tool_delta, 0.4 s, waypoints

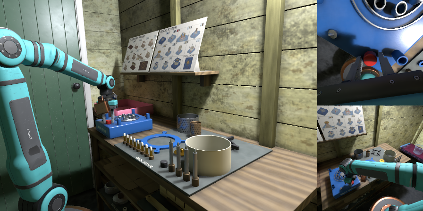R -305 297 1165, 0 100 0, 99 0 -12, 40. Camera 391, -1 18 98, 100 4 0

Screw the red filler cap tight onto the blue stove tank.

R500500500500500481501
